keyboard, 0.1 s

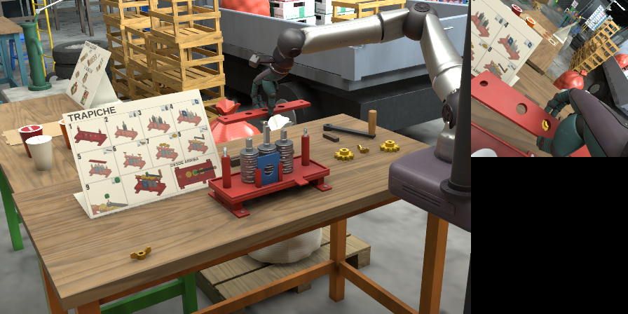R 64 485 1582, 0 100 1, -51 -1 86, 42, tips 15 18 124, 24 74 125, 6 74 125, -10 42 57, -22 42 51. Base. Camera 707, -2 37 93, 100 5 0

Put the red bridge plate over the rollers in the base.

> a1 r5 s19 x15
